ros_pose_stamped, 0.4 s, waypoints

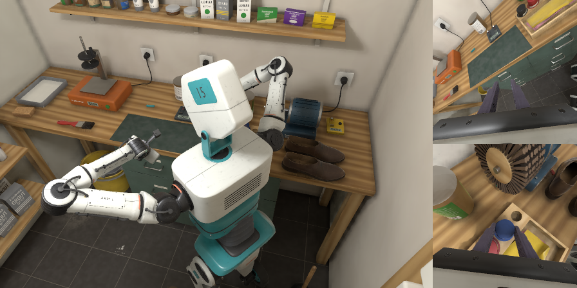R 362 -406 65, -17 -45 -88, -93 37 0, 51. L 406 110 184, 53 -37 -76, -84 -33 -42, 33. Base. Camera -486 425 1149, 55 -42 -72, -62 -78 -3
right_pose: {position: {x: 0.3618, y: -0.4060, z: 0.0650}, orientation: {x: 0.546, y: -0.801, z: 0.139, w: 0.204}}
right_gripper: {position: 0.0510}
left_pose: {position: {x: 0.4057, y: 0.1096, z: 0.1844}, orientation: {x: -0.740, y: 0.578, z: -0.343, w: 0.016}}
left_gripper: {position: 0.0334}
base: {forward: 0.0000, left: 0.0000, turn_left: 0.000}

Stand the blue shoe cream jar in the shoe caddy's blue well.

right_pose: {position: {x: 0.3618, y: -0.4060, z: 0.0580}, orientation: {x: 0.546, y: -0.799, z: 0.140, w: 0.208}}
right_gripper: {position: 0.0620}
left_pose: {position: {x: 0.4064, y: 0.1085, z: 0.1845}, orientation: {x: -0.740, y: 0.578, z: -0.343, w: 0.016}}
